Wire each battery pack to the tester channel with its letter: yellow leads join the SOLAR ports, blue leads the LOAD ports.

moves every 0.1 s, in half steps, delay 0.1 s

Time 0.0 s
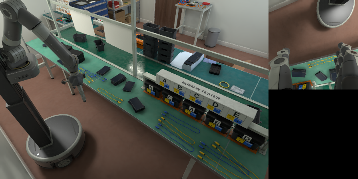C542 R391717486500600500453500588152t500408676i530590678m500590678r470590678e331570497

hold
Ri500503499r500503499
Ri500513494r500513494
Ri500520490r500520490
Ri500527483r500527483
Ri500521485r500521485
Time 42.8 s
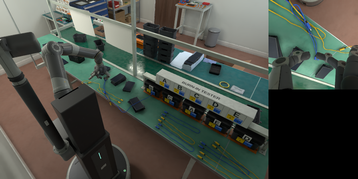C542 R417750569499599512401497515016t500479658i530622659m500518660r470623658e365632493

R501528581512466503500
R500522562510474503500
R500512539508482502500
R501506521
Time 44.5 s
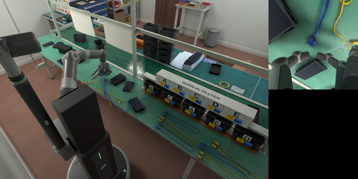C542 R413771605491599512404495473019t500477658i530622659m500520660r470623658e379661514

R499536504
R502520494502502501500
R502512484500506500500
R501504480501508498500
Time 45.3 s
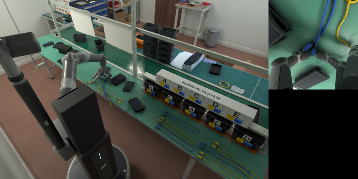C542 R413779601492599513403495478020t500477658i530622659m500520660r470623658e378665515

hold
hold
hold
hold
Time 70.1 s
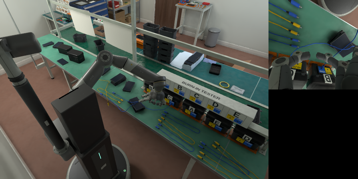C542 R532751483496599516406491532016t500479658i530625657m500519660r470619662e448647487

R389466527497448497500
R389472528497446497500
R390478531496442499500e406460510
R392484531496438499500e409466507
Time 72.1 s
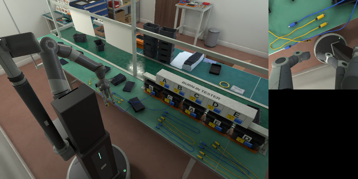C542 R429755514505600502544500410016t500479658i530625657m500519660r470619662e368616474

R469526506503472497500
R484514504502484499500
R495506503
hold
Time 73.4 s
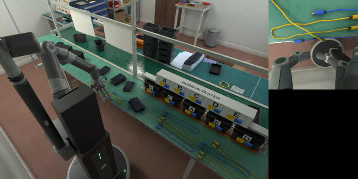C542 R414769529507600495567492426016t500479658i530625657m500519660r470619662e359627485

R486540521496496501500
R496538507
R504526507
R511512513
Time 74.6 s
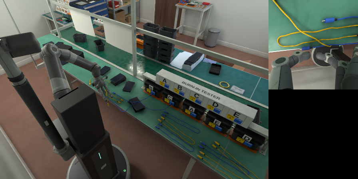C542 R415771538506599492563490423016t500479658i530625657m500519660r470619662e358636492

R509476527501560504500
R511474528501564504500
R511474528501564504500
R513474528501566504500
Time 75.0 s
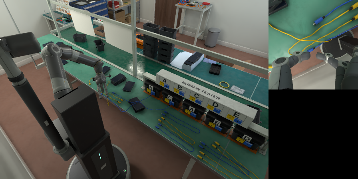C542 R417765543499600491522492403016t500479658i530625657m500519660r470619662e361636494

R511474528503566505500
R511476528503564505500
R512482526503564505500
R512490524503566503500
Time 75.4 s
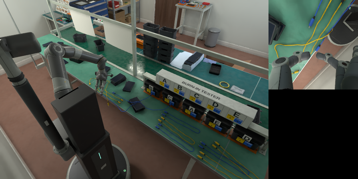C542 R419759550492600495472493404016t500479658i530625657m500519660r470619662e364636496

R511496522503566503500
R511502520503564503500
R513506520506564502500
R511506520506564500500
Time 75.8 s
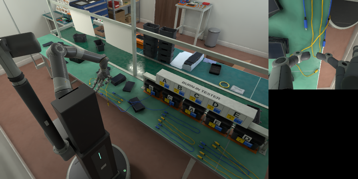C542 R422759555489599503429494430016t500479658i530625657m500519660r470619662e367637497

R509504519504564499500
R511504520504564501500
R512504518504556499500
R509502513504548499500
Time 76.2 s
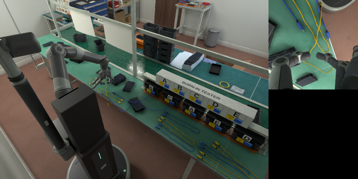C542 R425760560493599511404496473016t500479658i530625657m500519660r470619662e365639498

R502502509502532499500
R502502507502516499500
hold
hold
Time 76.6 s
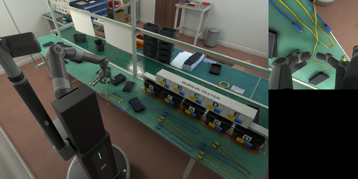C542 R425760562496599514400497494016t500479658i530625657m500519660r470619662e363640498

R501498498500500500500
hold
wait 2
R493518511500504500500
R486538521500510500500
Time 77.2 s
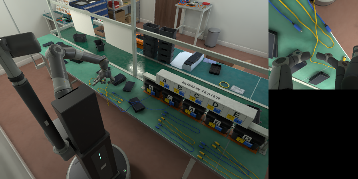C542 R425761562496599514400497494016t500479658i530625657m500519660r470619662e363640498

R480558528500516500500
R480566528500516500500
R487558517500510500500
R497542505
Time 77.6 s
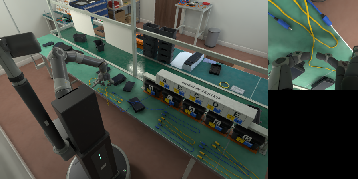C542 R421774567497599513400497505016t500479658i530625657m500519660r470619662e362649503

R498528499
R500518500
R500508500
hold
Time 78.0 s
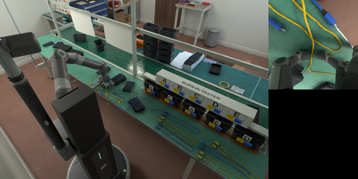C542 R421779568498599514400497505016t500479657i530625657m500519660r470619662e362653506

hold
Rt500505500m500495500
hold
Rm500495500
Rt500503500m500495500
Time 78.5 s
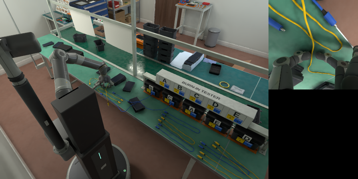C542 R421779568497599514400497505010t500482657i530625657m500516660r470619662e362653506

Rt500503500m500495500
Rt500503500m500495500
Rt500504500m500495500
Rt500504500m500495500
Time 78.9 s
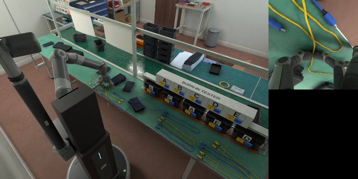C542 R421779568497599514400497505002t500485658i530625657m500510660r470619662e362653506

Rt500505500m500494500
Rt500500499m500498499
Rt500503498i500498502m500494497r500505496
Rt500506496i500493506m500491494r500501499
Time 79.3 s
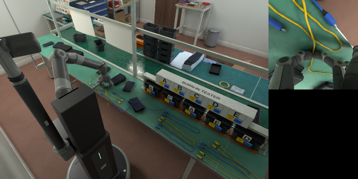C542 R421779568497599514400497505000t500486659i530625657m500508661r470619662e362653506

Rt500507496i500493506m500489494r500496503
Ri500492506r500492506
R500496500i500492506r500494505
R502486499i500492506r500497502
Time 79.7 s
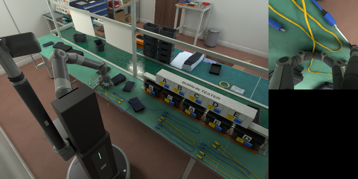C542 R421779568497599514400497505000t500487658i530618662m500506660r470611668e362653506

R502474499i500492506r500499501
R500462500i500492505
R500446500t500504498i500492505m500494497r500497502
R499426502t500503499i500492505m500496498r500499500
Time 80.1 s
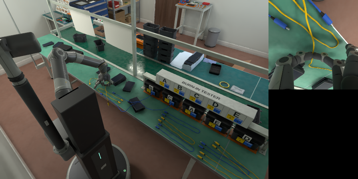C542 R421772568497599514400497505000t500487658i530608670m500506660r470609670e362650504

R498416501500498500500r500502499
R498416499500496500500i500497501m500495497r500501499
R498422499500492500500t500504498m500494496r500498501
R498428501500488500500t500505498i500497501m500493496
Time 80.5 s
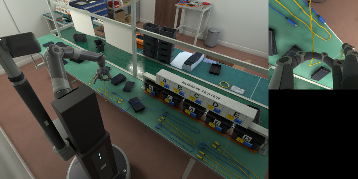C542 R421754568497599514400497503000t500487658i530601673m500507661r470609670e361640497

R497432503498486501500t500505497i500495502m500492495r500495503
R495434503498484501500t500506497m500491495r500495503
R496436501500482500500i500496502r500495503
R496434501500482500500t500505497m500492495
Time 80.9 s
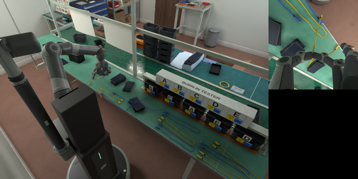C542 R420739568495599514400496491000t500488658i530597675m500507660r470603673e362633492

R496434501500482500500t500506497m500491495r500498501
R498434501500482500500
R495434503500482500500r500499500
R495434503498482499500t500505497m500492495r500499500
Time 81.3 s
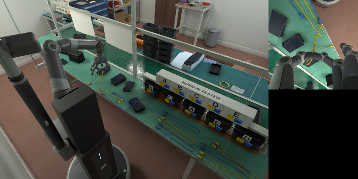C542 R419724568494599513403497477000t500488658i530595676m500507660r470600674e364626486

R495444503498486499500m500491495r500498501
R498462501500490500500t500506497r500497501
R498480499t500505497i500499500m500492495r500497501
R500492500499498502500t500503498m500494497
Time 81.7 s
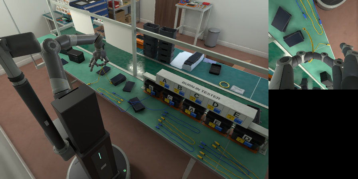C542 R418713569493599512405497468000t500488658i530595676m500507660r470597675e367622482

Ri500504498m500495497r500502499
Ri500507497r500505497
Ri500508497r500506497
Ri500506497r500505497
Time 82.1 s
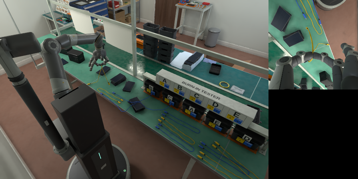C542 R418713569492599512406496467000t500488658i530599674m500507661r470599674e367622482

Rr500504498
Ri500502499
hold
hold
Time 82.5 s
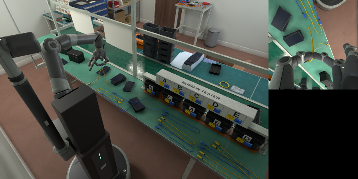C542 R418713569492599512406496467000t500488658i530604672m500507661r470604672e367622482

Rr500501500
hold
hold
hold
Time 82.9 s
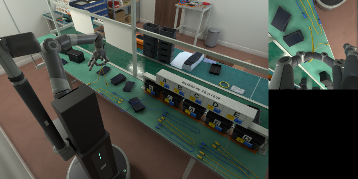C542 R418713569492599512406496467000t500488658i530605672m500507661r470605671e367622482

hold
hold
hold
hold
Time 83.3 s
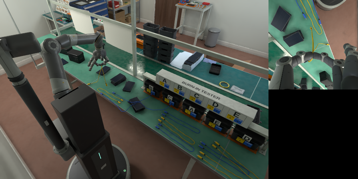C542 R418713569492599512406496467000t500488658i530605672m500507661r470605671e367622482

hold
hold
hold
hold
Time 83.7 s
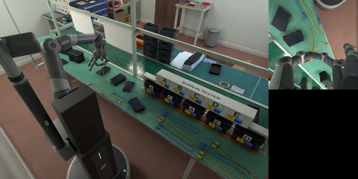C542 R418713569492599512406496467000t500488658i530605672m500507661r470605671e367622482

hold
hold
hold
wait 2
R502486517504498501500
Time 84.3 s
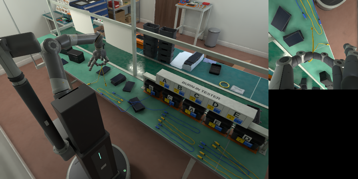C542 R418713569492599512406496467000t500488658i530605672m500507661r470605671e367622482

R501472535506494502500
R502464546508490502500
R503462552509490504500
R498462553509490504500
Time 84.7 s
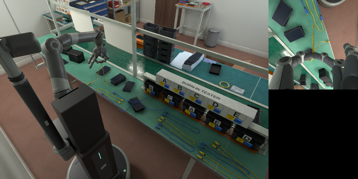C542 R419708575490598515407497463000t500488658i530604672m500507661r470605671e370623484

R496466553510490503500
R489474551507490504500
R486480546505490503500
R485484548507490504500
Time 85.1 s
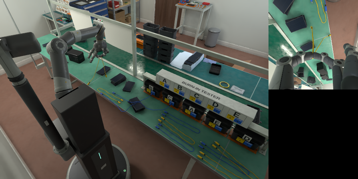C542 R417700587486597520410496456000t500488658i530604672m500507661r470605671e376625489

R481486547507490504500
R482488545506488502500
R482488545506490502500
R484490535503492503500
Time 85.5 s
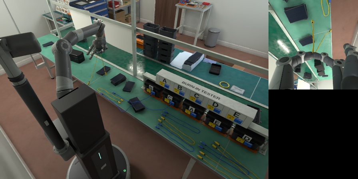C542 R413697598482596523415496448000t500488658i530604672m500507661r470605671e380630494

R490494522503494503500
R496498509
hold
hold
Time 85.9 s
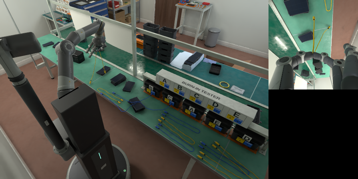C542 R411696603480595524417496444000t500488658i530604672m500507661r470605671e383633497

hold
hold
hold
hold
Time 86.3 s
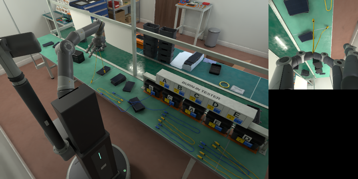C542 R411696603480595524417496444000t500488658i530604672m500507661r470605671e383633497

hold
hold
hold
hold
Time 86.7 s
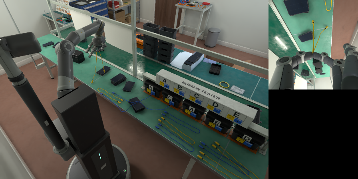C542 R411696603480595524417496444000t500488658i530604672m500507661r470605671e383633497

hold
hold
R488506499499486498500
R474516497497472497500
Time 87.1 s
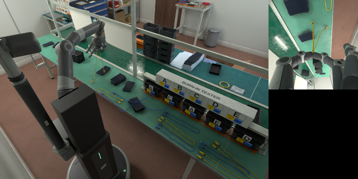C542 R411696603480595524417496444000t500488658i530604672m500507661r470605671e383633497

R462526494495462497500
R456528493493454494500t500504498i500498501m500494497r500499500
R453530492494450492500i500496502m500493496r500497501
R453532492496450493500t500505497i500495503m500492495r500495502
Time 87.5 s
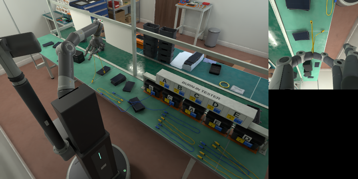C542 R403700602478596514436497424000t500488658i530604672m500507661r470605672e382636500

R453532492496450493500i500494503m500491495r500493503
R455530492496450493500t500506497r500494503
R463534492497458495500i500497501r500495502
R473538491499466496500i500497501r500497502
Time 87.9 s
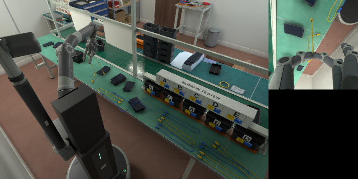C542 R393708600481598503470497405000t500488658i530598675m500507660r470598674e379641503

R488538491499474496500
R496538493499480496500
R504540491499486496500
R508540486501488496500
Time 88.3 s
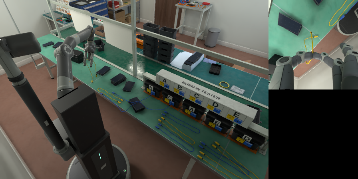C542 R389716598484599498491496400000t500488658i530595676m500507660r470595676e375643504

R516544477501488498500
R529548470501490498500t500505497
R538552467500492500500
R539550463498492499500
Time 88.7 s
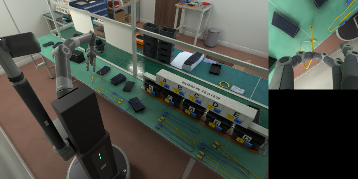C542 R393727593486599497500497400000t500488658i530595676m500507660r470595676e372643503

R541550461498492499500
R539552463500492500500
R539552463501492498500
R539552461499492498500
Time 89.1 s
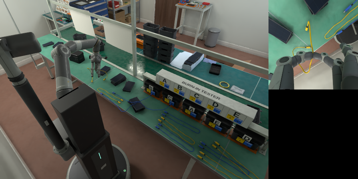C542 R402738585486599495507496400000t500488658i530595676m500507660r470595676e371643502

R539552461498492499500
R539552463500492500500
R539552463500492500500
R539552463498492499500
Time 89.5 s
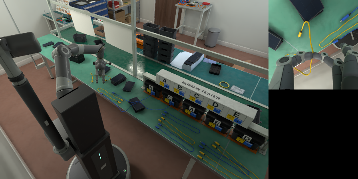C542 R411750576486599494513496401000t500488658i530595676m500507660r470595676e371644503

R541552461499492498500
R539550463501492498500
R537548462500492500500
R536546466498494499500e507522514
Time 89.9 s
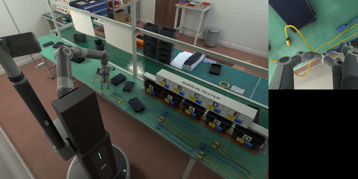C542 R420762568487599493520496402000t500488658i530595676m500507660r470595676e373647506

R527534476498496499500
R512520487500496500500
R504508493t500502498i500507496m500496496r500508496
Rt500496499i500520489m500505498r500517491
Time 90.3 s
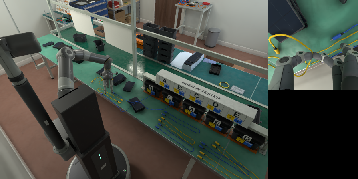C542 R426770562487599492524495403000t500488658i530595676m500507660r470595676e375651508

Rt500492500i500521487m500511500r500521488
Rt500492500i500520486m500511500r500516489
Rt500494500i500513490r500512491
R500500500t500497500m500503500r500510492
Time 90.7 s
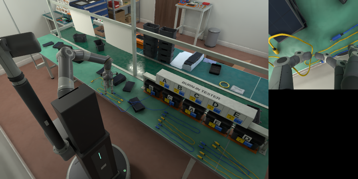C542 R426770562487599492524495403011t500482658i530617663m500516660r470615665e375651508

hold
hold
hold
hold
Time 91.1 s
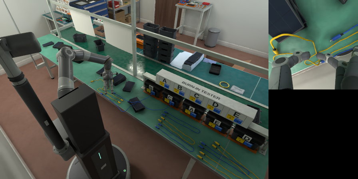C542 R426770562487599492524495403016t500479658i530625657m500519660r470624658e375651508

R500480500
R499458502500502500500
R494444509500512500500
R485444519499524502500
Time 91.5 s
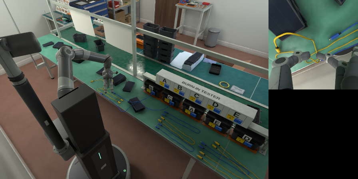C542 R426766562487599492523495403016t500479658i530625657m500519660r470623658e374648507

R475464533499538502500
R468488543501552504500
R464500548501558504500
R466500549503558505500
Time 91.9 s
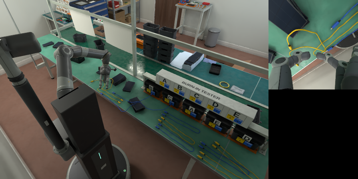C542 R421758569484599496495495400016t500479658i530625657m500519660r470623658e374645505

R464500548503558505500
R463500546503556503500
R468500541503548503500
R475500533503538503500
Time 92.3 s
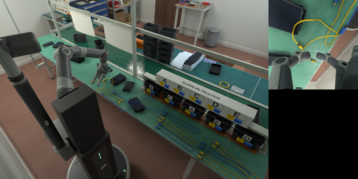C542 R413758580482598506452496413016t500479658i530625657m500519660r470623658e371647505

R485500519502524501500
R491500510502514501500
hold
hold
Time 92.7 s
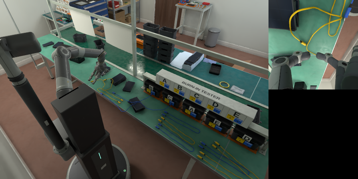C542 R409758585482598511434497425016t500479658i530625657m500519660r470623658e369648505

hold
hold
hold
R493500502500490500500
R484500506500476500500
